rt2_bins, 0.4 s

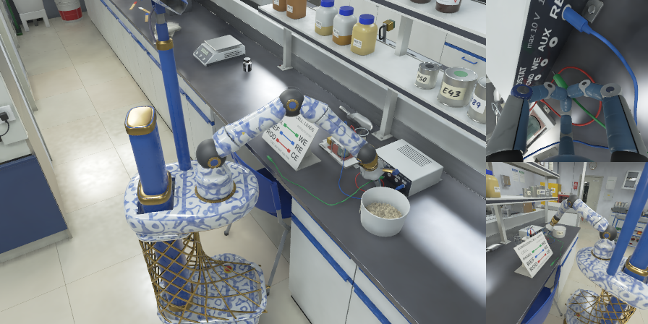R 713 37 873, 41 37 -83, -77 -35 -53, 1, tips 0 -8 130, 10 3 133, -7 2 133. Base. Camera 118 -1221 2022, 3 78 -62, 100 -8 -5

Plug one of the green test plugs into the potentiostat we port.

0 130 129 126 132 118 127 255 128 128 128 128 128 128 128 128 128 128 128 128
